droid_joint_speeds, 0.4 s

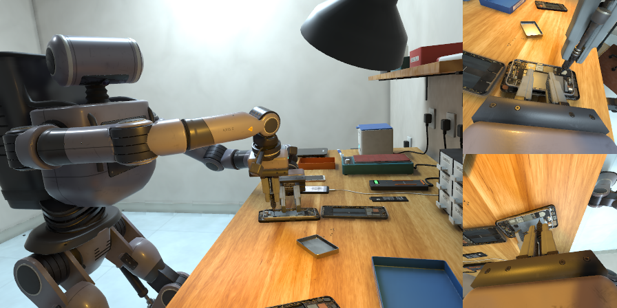R joints 91 7 -89 50 103 -81 -52, 568 -26 70, -2 30 -95, -100 -7 -1, 13. L joints 57 11 -40 51 -87 66 -67, 607 20 25, 15 -86 -49, -99 -17 -1, 28. Torso joints 227. Camera 729 -835 339, -30 94 -18, 95 29 -9

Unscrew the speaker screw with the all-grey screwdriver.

[0.01, -0.48, 0.10, -0.96, 0.02, -0.43, -1.31, 0.97, 0.00, 0.00, 0.00, 0.01, 0.00, 0.00, 0.01, 0.70, 0.000]
